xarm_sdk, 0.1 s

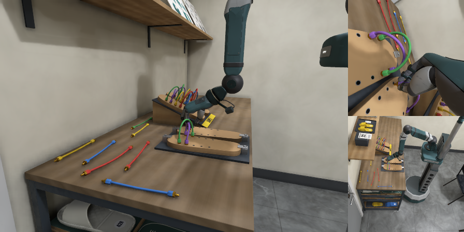R 564 79 62, 33 -26 -91, 83 55 14, 2, tips 15 38 124, 24 53 126, 6 55 126. Base. Camera 219 822 307, 48 -84 -25, -87 -50 1
arm.set_servo_cartesian([564.5, 79.1, 62.3, 171.1, 22.9, 120.0])
arm.set_gripper_position(14)
arm.move_thumb(14.8, 37.5, 124.3)
arm.move_index(23.9, 53.0, 125.8)
arm.move_middle(5.7, 55.2, 125.9)
base.move(0.0, 0.0, 0.0)

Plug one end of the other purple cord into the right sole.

arm.set_servo_cartesian([568.2, 81.9, 58.2, 171.1, 23.0, 120.5])
arm.set_gripper_position(0)
arm.move_thumb(16.7, 49.6, 120.3)
arm.move_index(22.7, 46.1, 122.9)
arm.move_middle(5.6, 47.2, 121.9)
base.move(-0.1, 0.0, 0.0)
